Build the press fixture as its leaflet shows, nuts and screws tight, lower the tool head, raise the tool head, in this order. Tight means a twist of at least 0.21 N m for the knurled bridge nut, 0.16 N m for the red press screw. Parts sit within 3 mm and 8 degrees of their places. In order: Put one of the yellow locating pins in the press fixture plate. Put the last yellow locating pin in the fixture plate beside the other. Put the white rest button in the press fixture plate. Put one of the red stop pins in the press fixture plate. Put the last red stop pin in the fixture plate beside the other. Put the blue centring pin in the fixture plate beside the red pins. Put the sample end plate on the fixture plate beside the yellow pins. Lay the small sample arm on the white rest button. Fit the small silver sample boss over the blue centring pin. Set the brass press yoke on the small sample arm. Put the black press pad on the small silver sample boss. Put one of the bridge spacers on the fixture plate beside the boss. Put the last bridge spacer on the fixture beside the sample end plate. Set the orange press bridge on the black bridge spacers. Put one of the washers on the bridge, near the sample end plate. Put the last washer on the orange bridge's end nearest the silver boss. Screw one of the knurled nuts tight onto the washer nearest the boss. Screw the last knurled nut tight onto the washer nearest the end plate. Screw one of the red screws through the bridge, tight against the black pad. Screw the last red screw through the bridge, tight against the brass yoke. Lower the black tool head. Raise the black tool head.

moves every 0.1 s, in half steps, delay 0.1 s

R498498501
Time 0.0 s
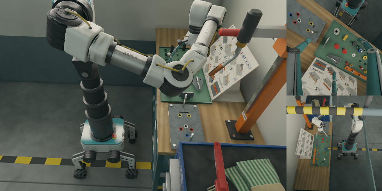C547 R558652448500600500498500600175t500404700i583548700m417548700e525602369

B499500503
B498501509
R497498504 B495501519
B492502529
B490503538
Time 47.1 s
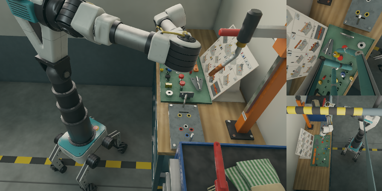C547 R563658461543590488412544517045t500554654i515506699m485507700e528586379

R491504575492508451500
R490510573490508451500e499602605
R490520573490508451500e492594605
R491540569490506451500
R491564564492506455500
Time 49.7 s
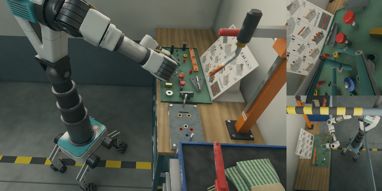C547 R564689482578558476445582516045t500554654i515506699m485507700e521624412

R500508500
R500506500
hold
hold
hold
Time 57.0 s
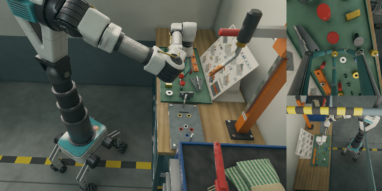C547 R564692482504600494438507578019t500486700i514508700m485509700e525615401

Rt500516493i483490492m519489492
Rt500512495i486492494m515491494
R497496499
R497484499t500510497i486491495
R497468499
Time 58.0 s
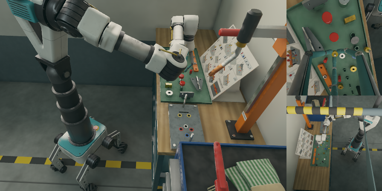C547 R564677481504600494438507578016t500488699i513508699m486508699e527609399

R493408415499500498500
R492440384
R492466367499500498500
R490482358499502498500
R490490358499500498500t500512496i484491493m517490493
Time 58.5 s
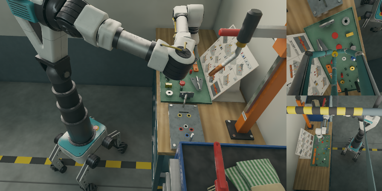C547 R564663461505600494439508579016t500488699i513508699m486508699e527587376

R489492359500500496500t500514495i482490492m519489492e461264423
R489492359t500515494i480488491m521488491e448282447
R489494357t500515495
R492494353501502497500
R492498353
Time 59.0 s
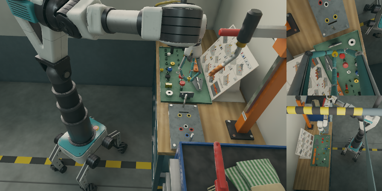C547 R562663432508599494439510578016t500488699i513508699m486508699e517544363

R493506355
R492528367
R493562388499500503500
R495588420498500505500
R498600454499500507500
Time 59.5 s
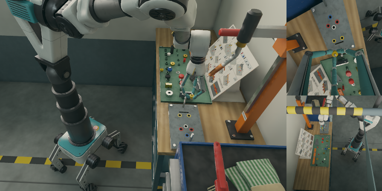C547 R561669405508600494439509579016t500488699i513508699m486508699e510534360

R500592480499500507500
R498570492
R496546497499500503500
R496524500
R496512502i479489492
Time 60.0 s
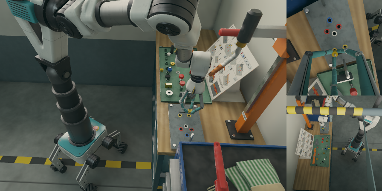C547 R561685401504600494439507579016t500488699i513508699m486508699e515543361

hold
hold
hold
hold
R501502497505500506500
R505508497510500511500
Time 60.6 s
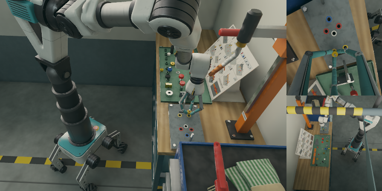C547 R561687401503600494439507579016t500488699i513508699m486508699e516544361

R507510497510500511500
R504508498
R500506500t500514495i480488491m522489491
R496506500
R497508499
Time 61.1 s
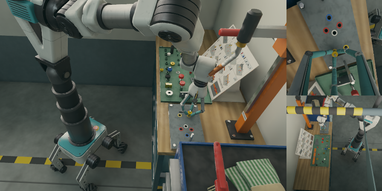C547 R562689401498600498438500579016t500488699i513508699m486508699e516546361

R497510499
R497512499
R497512499
R497508499
hold
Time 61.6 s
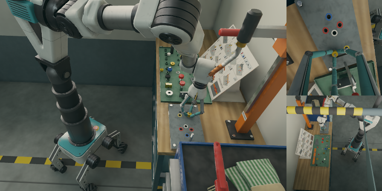C547 R562692401498600498438500579016t500488699i513508699m486509699e517549362

Ri479489491
hold
hold
Rt500507498i489495496m511494496
Rt500499500i500499500m500500501
R496496500i501500500m499500500
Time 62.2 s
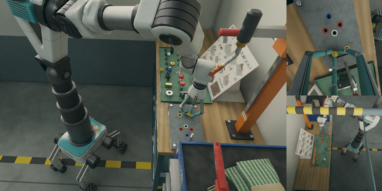C547 R562692401498600498439500579017t500488699i514508699m486509699e517548362

R496492502t500499500i501501500m498501500
R496478502501500497500t500499500i501501500m498501500
R496458502502500495500t500498500i502501500m498501500
R496428500499500489500t500491500i506503500m494503500
R491404500499500485500t500491500m495502500
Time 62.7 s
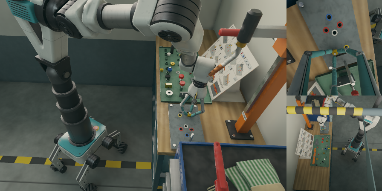C547 R562686401501600499439501579026t500483699i517510699m482511699e515543361

R480386505499500483500t500493500
R461382512500502482500
R429406527500504487500
R404440545500504491500e459450488
R402472573503506496500
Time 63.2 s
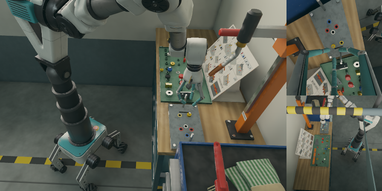C547 R554666405512599498440509580036t500476699i521512699m479512699e504525359

R420490598502506499500
R448502618503506501500
R467510631502506504500
R476518635503508505500
R477522637503508505500
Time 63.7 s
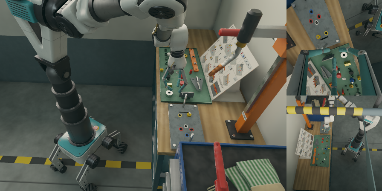C547 R542667428511599499444507582036t500476699i521512699m479512699e512536361

R477522637501506506500
R475522638501506506500
R475522638501506506500
R475524638503508507500
R475524638503508505500e523722582
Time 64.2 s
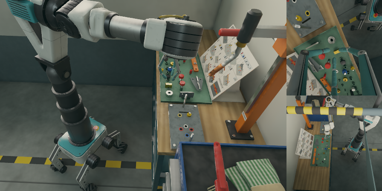C547 R538672457506600499448504585036t500476699i521512699m479512699e525574370

R472524637503506505500e510700599
R471522640501506506500
R472522637501506506500
R476526622
R479530601502504504500
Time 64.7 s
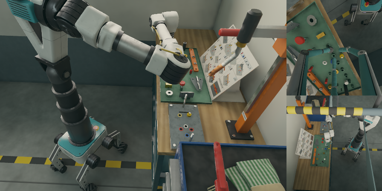C547 R533677485500600499452501588036t500476699i521512699m479512699e526610394

R484534565
R492534535
R494524512
hold
R497502499
